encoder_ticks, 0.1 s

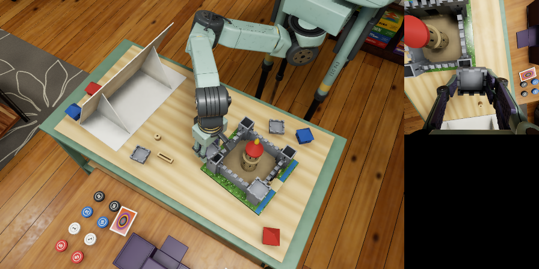R joints 49 108 -75 88 -72 105 -37, 745 -16 180, 1 0 -100, 99 -15 1, 53. Torso joints 601. Base. Camera 1064 208 985, -38 -29 -88, -61 79 0
2604,3279,1199,3055,1229,3243,1631,53,601,0,0,2048

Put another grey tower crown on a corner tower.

2614,3255,1195,3117,1220,3223,1613,42,601,0,0,2048
